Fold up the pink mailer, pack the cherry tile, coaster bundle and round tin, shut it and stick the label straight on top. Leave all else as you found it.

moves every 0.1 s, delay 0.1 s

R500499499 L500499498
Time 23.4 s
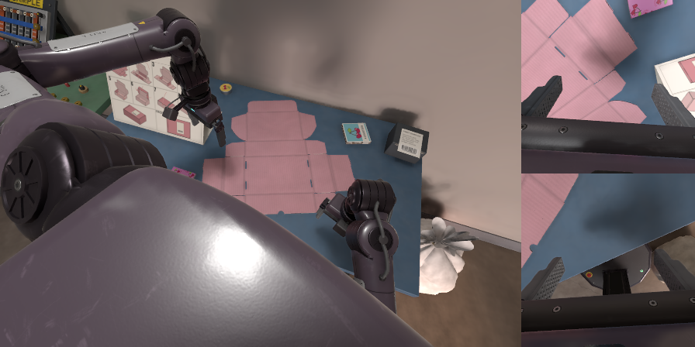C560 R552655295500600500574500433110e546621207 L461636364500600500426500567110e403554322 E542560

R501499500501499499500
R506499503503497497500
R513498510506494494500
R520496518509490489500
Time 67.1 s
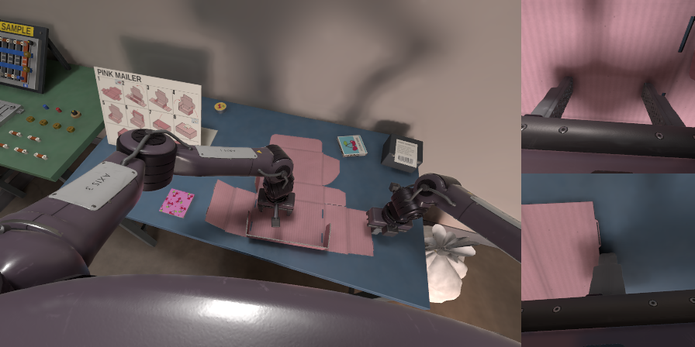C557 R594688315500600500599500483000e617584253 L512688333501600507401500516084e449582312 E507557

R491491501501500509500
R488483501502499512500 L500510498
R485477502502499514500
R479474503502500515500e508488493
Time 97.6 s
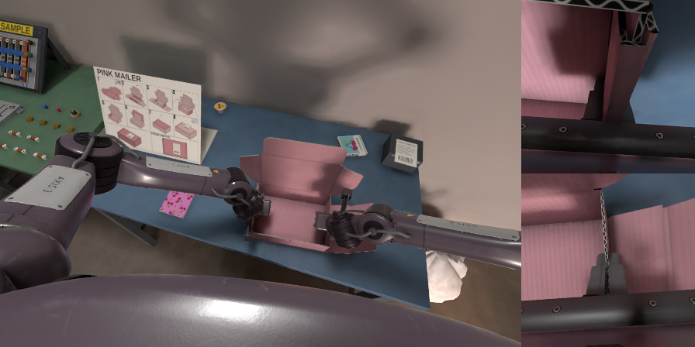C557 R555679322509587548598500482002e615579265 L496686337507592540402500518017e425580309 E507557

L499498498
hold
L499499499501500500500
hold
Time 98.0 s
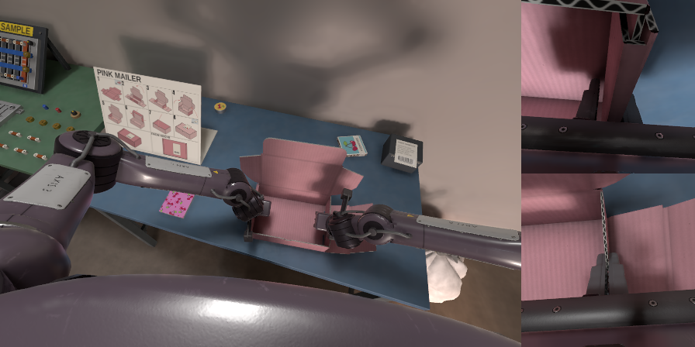C557 R555679322509587548598500482002e615579264 L495686336507591541402500518020e424580309 E507557

hold
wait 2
L499501499
L498501499
hold
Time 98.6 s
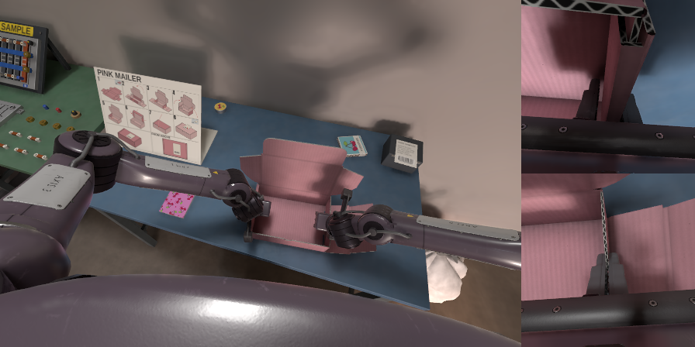C557 R555679322509587548598500482002e615579264 L495686336507591541402500518020e424580309 E507557

hold
hold
R500499499500500500500
hold
R499500500 L500500499
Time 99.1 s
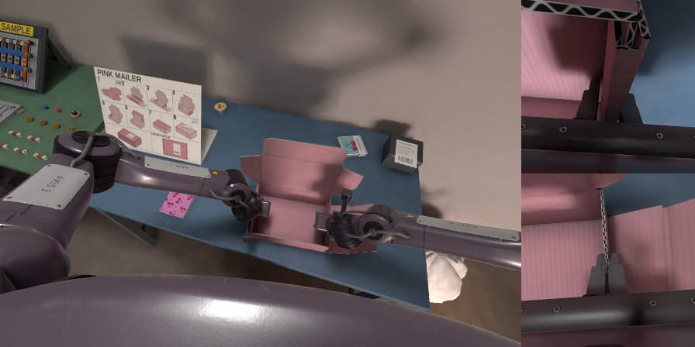C557 R555679322509588547598500482002e615578264 L495686336507591541402500518020e424580309 E507557

hold
hold
hold
R499500499500500500512 L499500499500500500497
hold
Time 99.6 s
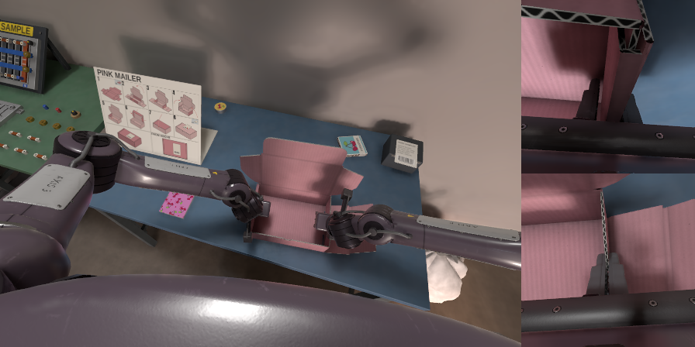C557 R555679322509588547598500481002e615579264 L495686336507591541402500518020e424580309 E507557

hold
hold
R499493499497500500500
R499481498492500501500 L500502500501500500483
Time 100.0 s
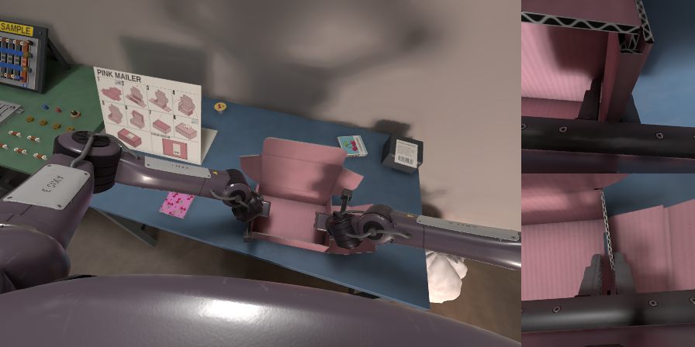C557 R555678322509588546598500482014e615579264 L495686336507591541402500518017e424580309 E507557

R500473497489500502486 L501503500
R507470496488500502500e503489505 L501504500500500499500
R518469496487500502500 L502506501
R530473495487500502500 L502507501
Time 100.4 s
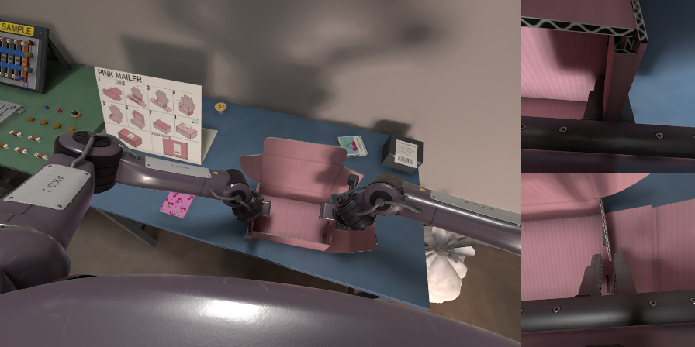C557 R560664321505596528598500482011e618574265 L496686337508591541402500518009e425581309 E507557

R540482494489501503500 L502507501501500500500
R546491493490500504500
R547496492491499506500
R545499492491499508500
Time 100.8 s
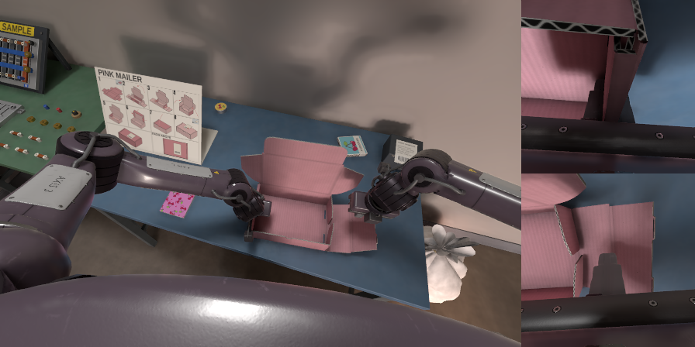C557 R578660318499599515598504482000e624566256 L496686337507591541402499519009e425581310 E507557

R544503491492500510500
R535514492494500510500
R521529495495499509500
R505539499497499508500e494512510
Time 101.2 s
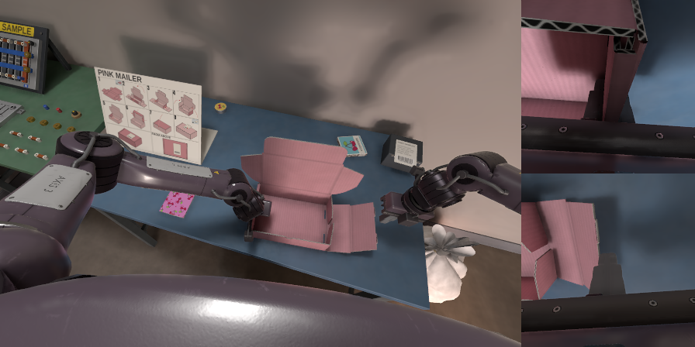C557 R593670315482598504597518482000e626565250 L496686337507591541402499519009e425581310 E507557

R494544502500500506500e491516514
R492533501
R495513499
R498501499
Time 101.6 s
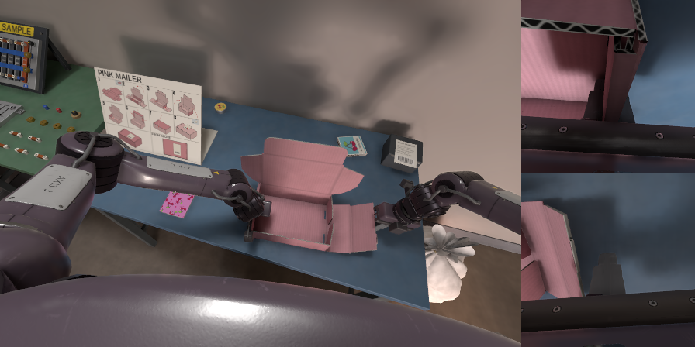C557 R591681315478598504596522482000e624570254 L496686337507591541402499519009e425581309 E507557

hold
hold
R495497502
R488492504
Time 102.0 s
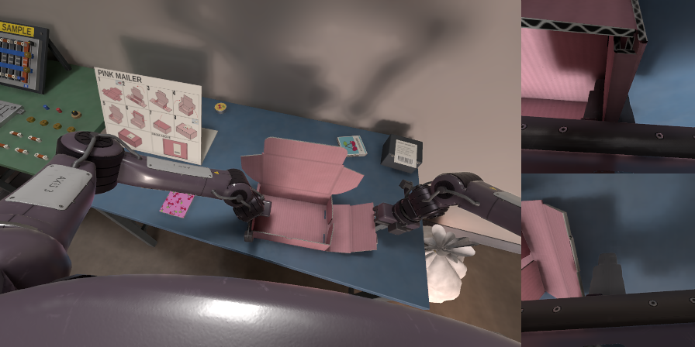C557 R590680315479598504596522482000e624570254 L496686337507591541402499519009e425581310 E507557

R479484505
R473478505
R471477506
R473480505
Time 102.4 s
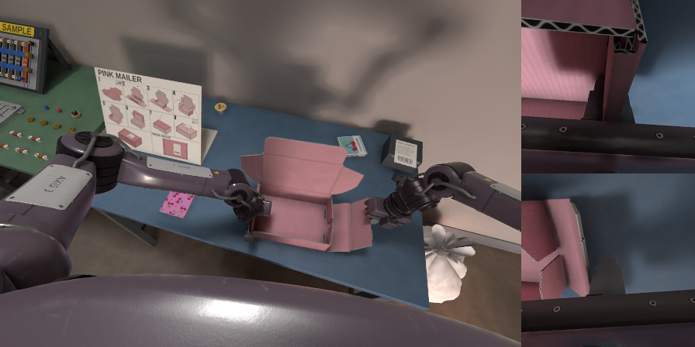C557 R579672317479598504596522482000e623569256 L496686337507591541402499519009e425581310 E507557

R475483505
R475485505501500500500
R474487507504500500500
R473488508506500500500
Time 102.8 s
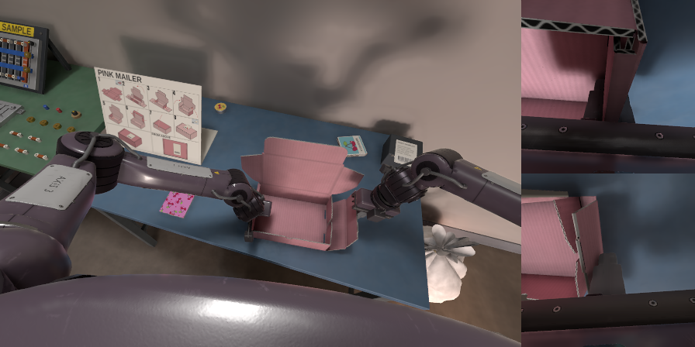C557 R568665320479598507596522482000e622570259 L496686337507591541402500518009e425581309 E507557

R472489509508500499500
R472492511509500498540e496502508
R473496510509500498540
R474500508507500499540
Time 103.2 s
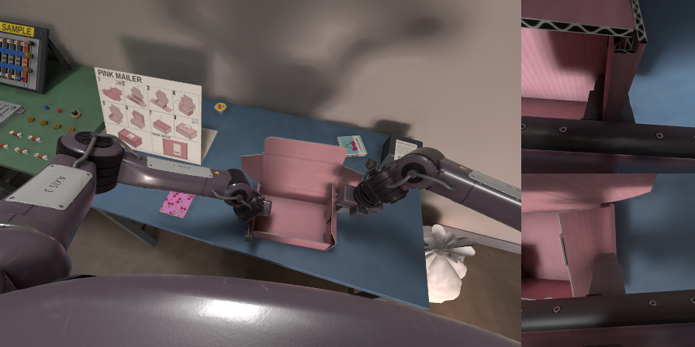C557 R557662324481596519597522485000e620571262 L496686337507591541402500518009e425581310 E507557

R480505504505500500540
R487508502504500500540
R494511500504500498540
R499513499504501496533
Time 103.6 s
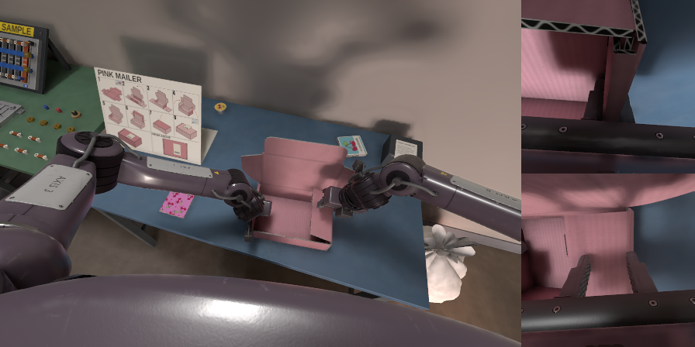C557 R551665326483595526597521487058e618574263 L496686337508591541402500519009e425581309 E507557

R502513498503502494500
R503513498501502491500
R505514498499503488500
R505514498499504487500
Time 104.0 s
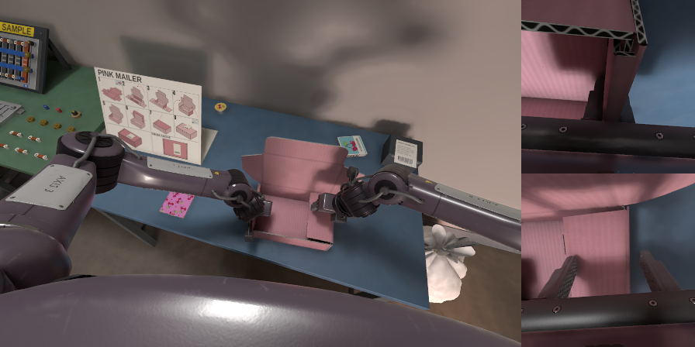C557 R552671325496596529598509483077e615578266 L497686337508590542402500519009e425581309 E507557

R503510499500503490500
R501505500 L497507499499500500500
L497507498
hold
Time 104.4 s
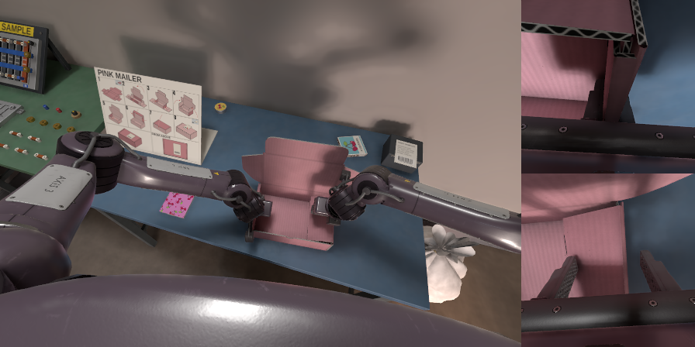C557 R553673325505596529598500481077e611580269 L497686337508590542402500519009e425581309 E507557

R500500500500500499478
R500503500501500497500
R500508501503499493460e492504509
R500512501504499490460e486507513
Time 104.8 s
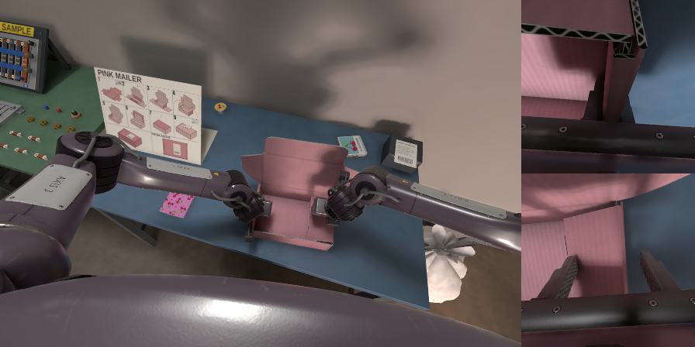C557 R553675325510595531598496481077e610581271 L497686337508590543402500519009e425581309 E507557

R500514501504499488460
R502513500502499490500
R506509500502500494500 L498507499499500500521
R509505501502500497460 L500504500
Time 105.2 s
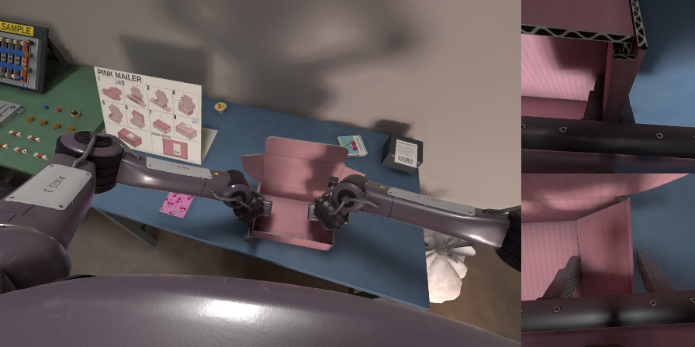C557 R555680325522591535597483482054e605584274 L497686337508590543402500519009e425581309 E507557

R510502502502500499460 L502500501
R508500502502500502461 L502488497498500500500
R502500502503500507500 L499473489497500501500e493491502
R501500501503500509500 L497464484497500501500e490487503
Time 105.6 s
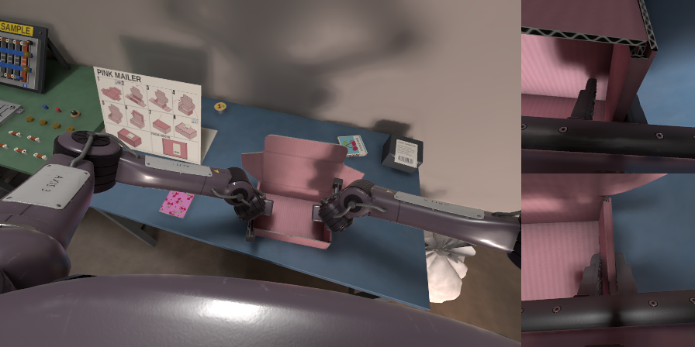C557 R556680326513591539598494482010e609581270 L497678334508591540402500519030e423579309 E507557

R503501500503500508500 L496462483498500500500e490489501
R503502500502500504500 L496462483498500500500e492490501
L496462483498500501500e495491502
L497472488e499493502
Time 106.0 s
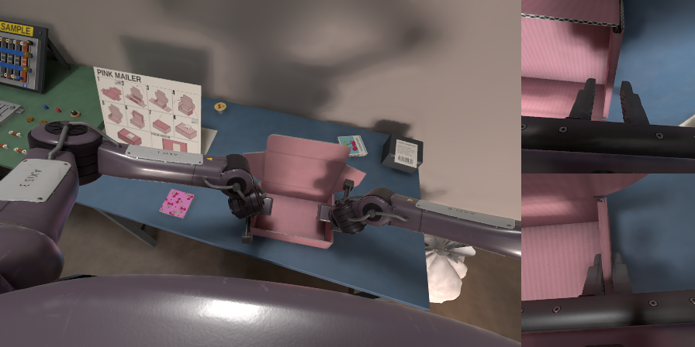C557 R557680327507591541598500482008e614578267 L496662327508592538402500519030e419574310 E507557

L498489494
L499498498499499500500
hold
L500499500500500500500
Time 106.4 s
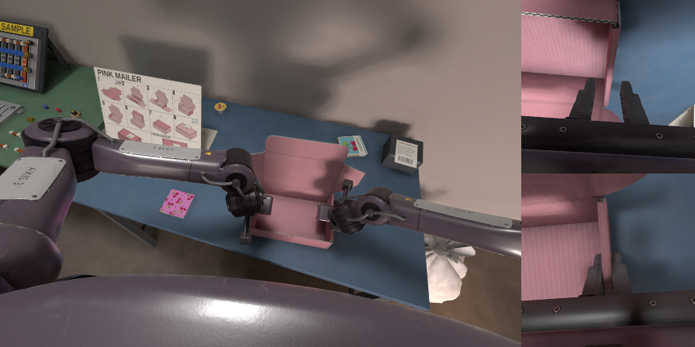C557 R557681327508591541598499482008e613579267 L495661326507593537402500518030e419574310 E507557

L500500499
R499500499501500500509
R499501498502500500500
R499503498
R499506498
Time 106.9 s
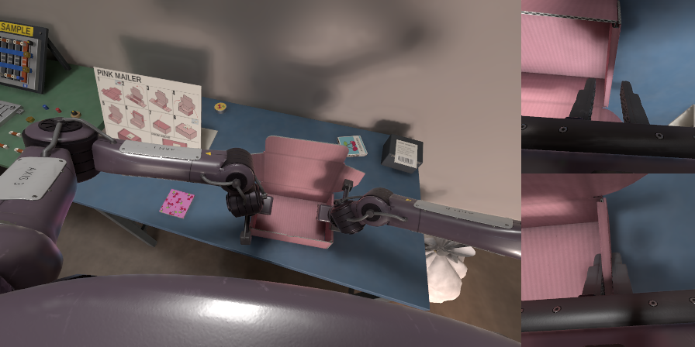C557 R557681327508591541598500482009e613579267 L495661326507593537402500518030e419574310 E507557

R499509498502500500509
R500512498
R499512498
R499511498
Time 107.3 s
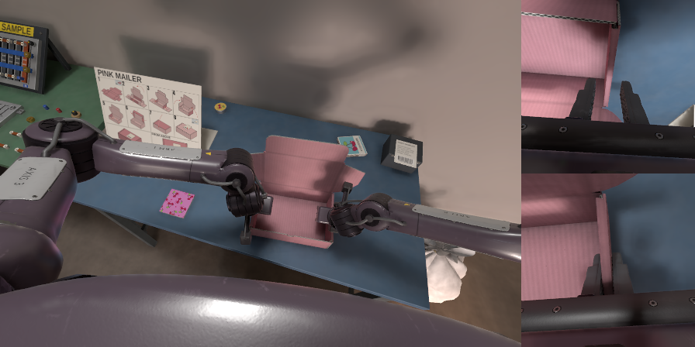C557 R558683327509590543598500482010e613580267 L495661326507593537402500518030e419574310 E507557

R498512498
R498511498
R498510498
R498511498
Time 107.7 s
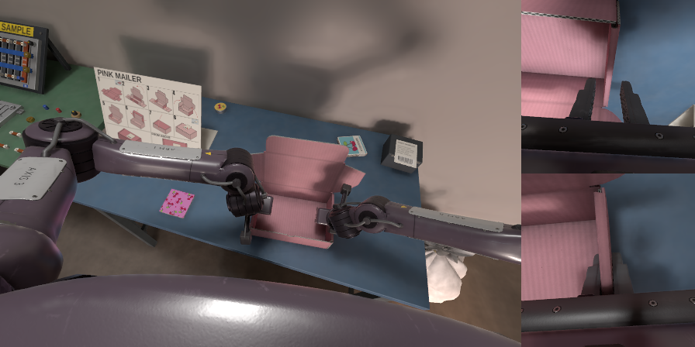C557 R558685327509590543598500481010e612581268 L496661326507593537402500518030e419574311 E507557

R498512498
R498514498
R498515499
R498514499
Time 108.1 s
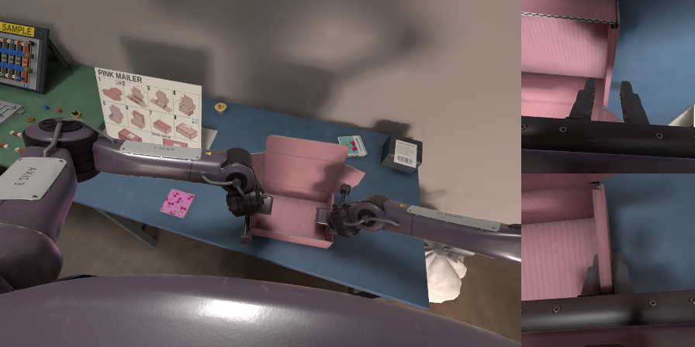C557 R558687328508591541598499481010e612582269 L496661327507593537402500518030e419574311 E507557

hold
hold
R499506502502500501510 L478499504498501501540
R499500504502500501512 L456499508496502501540
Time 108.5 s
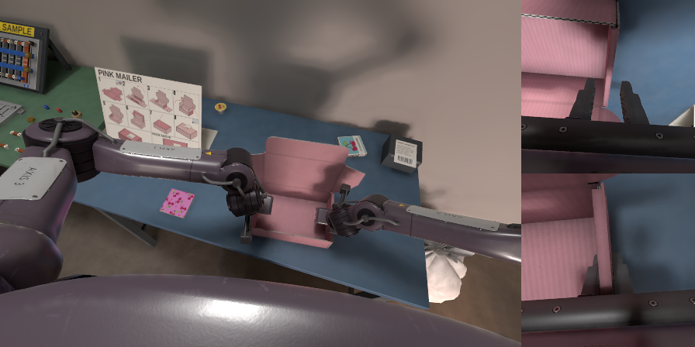C557 R557687327508591541598500481010e611581268 L492661327506593536402500519030e415573310 E507557

R499498505 L447499509495502501540e451481481
R498495502502500499521e500496503 L446499508495502501540e456480479
R498480494501500500500e506490499 L448498507495503501540e461482475
R497463487499500501500e511486494 L449498506495503501540e465484474
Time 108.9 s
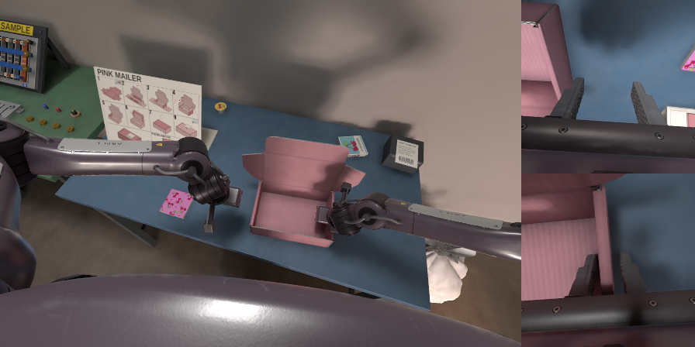C557 R557680325507591541598500481031e613579266 L466660331506596527403500523070e396565298 E507557

R498455485e512485493 L449498507495502501540e471486474
R500456484498500500540e510486494 L448499508495502501500e477487475
R508461484496497499540e511484491 L449499509495502501500
R518469484495494498540e515481486 L449500509495502502500
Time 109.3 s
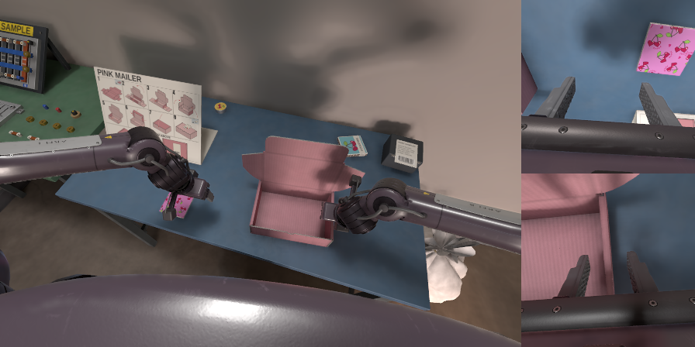C557 R558664320507592538599500483059e619572263 L446660335506598520403501526093e384558287 E507557

R531481484495491498540e517478477 L449504508495502502500
R541491483494489497536 L454510507496502501500
R544495483494488497500 L470525504497501501500
R542496485494488497500 L485538501
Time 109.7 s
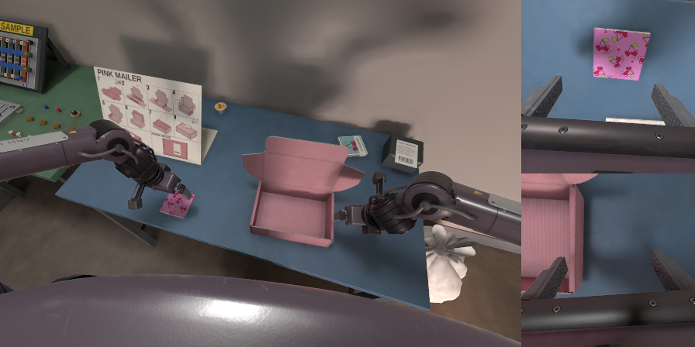C557 R574658313505595531600495500110e627562250 L427666338505599514404501529110e380558282 E507557

R526498491496493498500 L496528500
R508499497
L500500499
hold
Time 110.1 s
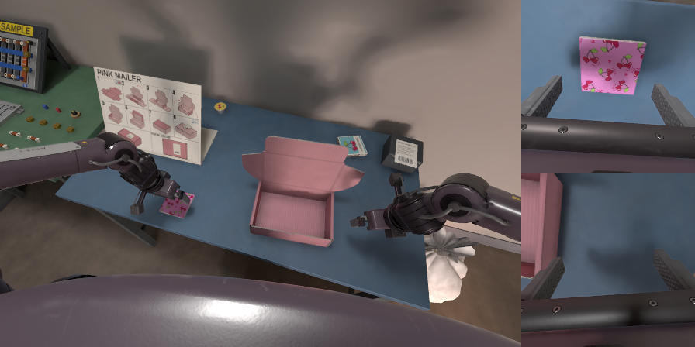C557 R581657311505596528600493506110e629560244 L425673338504599513404500529110e382560284 E507557

hold
hold
R501500498 L501499499
L502499499
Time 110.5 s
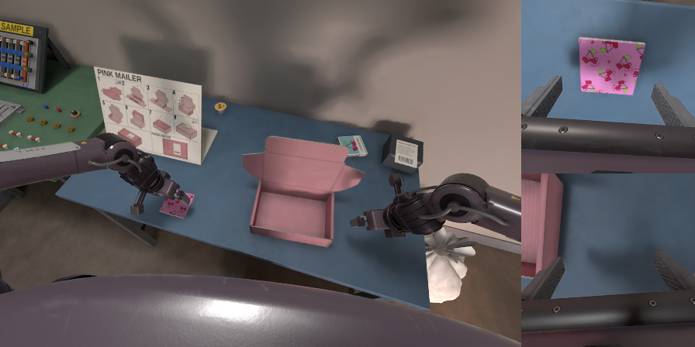C557 R581657311505596528600493506110e629560245 L425673338504599513404500528110e382560284 E507557

hold
R500500499
L500499499
hold
L500509502
L500527506
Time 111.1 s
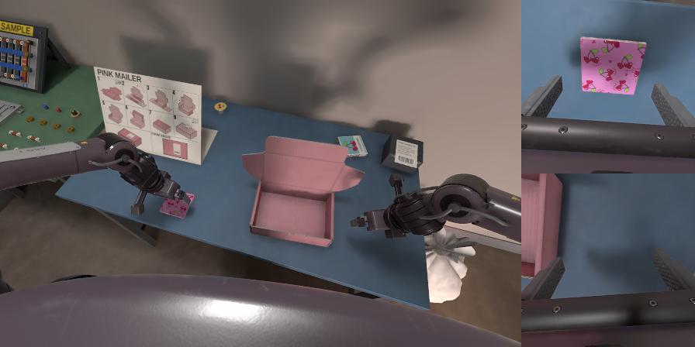C557 R581657311505596528600493506110e629560245 L426673339504599514404500528110e382561285 E507557

R500500499 L500532506
L500523503
L499514500
L500511498e506504506
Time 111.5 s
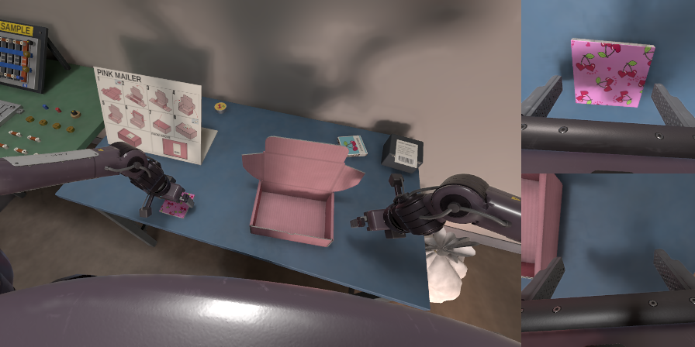C557 R581658310505596528600493506110e629560244 L426685341504599513404500529110e386567288 E507557

L500508498
hold
hold
L500499500500499500495
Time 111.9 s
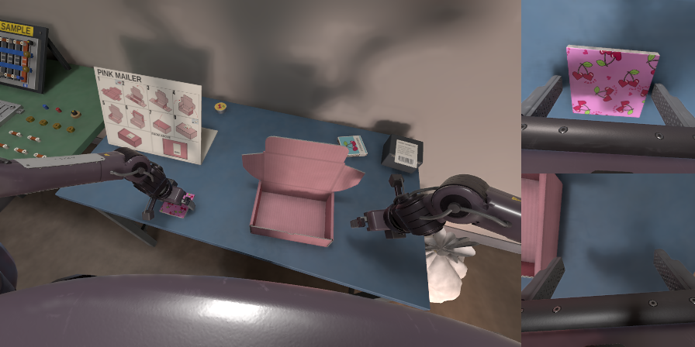C557 R581658310505596528600493506110e629560244 L426688341504599513404500529110e387567289 E507557

hold
hold
hold
hold
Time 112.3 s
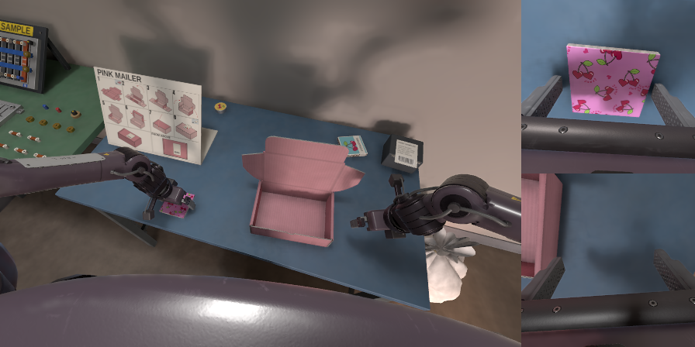C557 R581658310505596528600493506110e629560244 L426688341504599513404500528105e388567289 E507557

L499499499500500500495
hold
L500499499500500500495
hold
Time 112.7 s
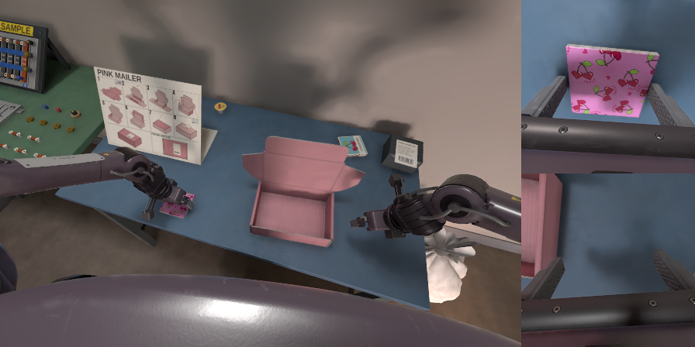C557 R581658310505596528600493506110e629560244 L426688341504599513404500528095e388567289 E507557

L500499499500500500495
hold
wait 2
L500500499501500500495
hold
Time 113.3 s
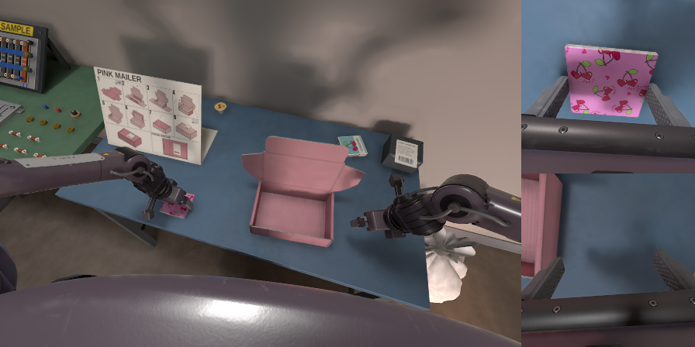C557 R581658310505596528600493506110e629560244 L426688341504599513404500528093e387567289 E507557

hold
hold
hold
L500492500
L500481499
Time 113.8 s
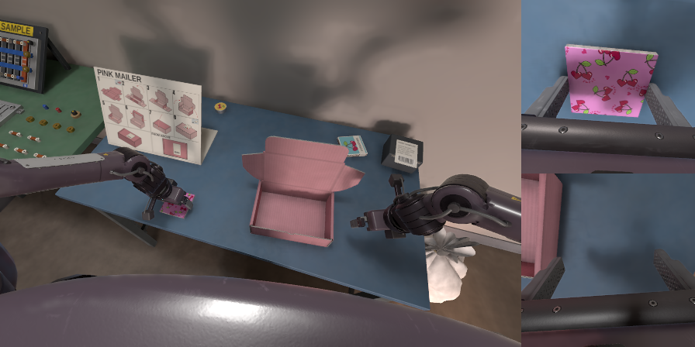C557 R581658310505596528600493506110e629560244 L425687340504599514404500528093e387567289 E507557

L500464498
L500451496
L504446495
L512450494499500500500e493483494
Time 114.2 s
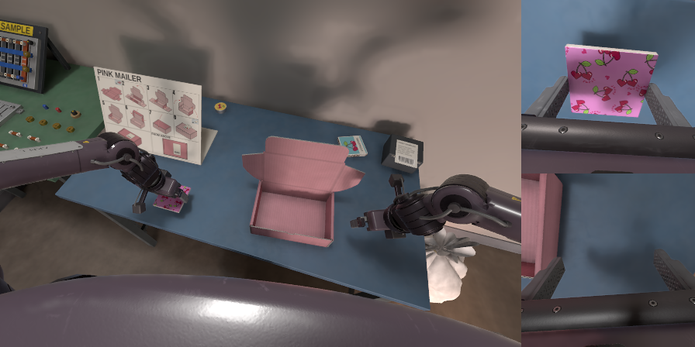C557 R581657310505596528600493506110e629560244 L426668339504599514404500528093e381559283 E507557

L529467493e504491509
L546486493500499500500e515502522
L554496492500498500500e522508529
L555498491e527510531
